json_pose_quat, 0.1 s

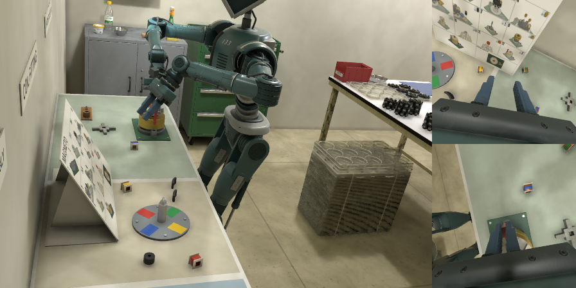R 387 76 991, -1 33 -94, 100 2 0, 9. L 478 370 1086, 60 13 -79, 25 -97 2, 40. Base. Camera 665 1735 1649, -29 -86 -42, -96 25 14
{"right": {"position": [0.387, 0.076, 0.991], "rotation": [0.120, -0.692, -0.702, -0.118], "gripper": 0.009}, "left": {"position": [0.478, 0.370, 1.086], "rotation": [0.030, -0.939, -0.120, -0.322], "gripper": 0.040}, "base": [0.000, 0.000, 0.000]}

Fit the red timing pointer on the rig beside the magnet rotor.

{"right": {"position": [0.388, 0.075, 0.978], "rotation": [0.118, -0.692, -0.703, -0.118], "gripper": 0.000}}
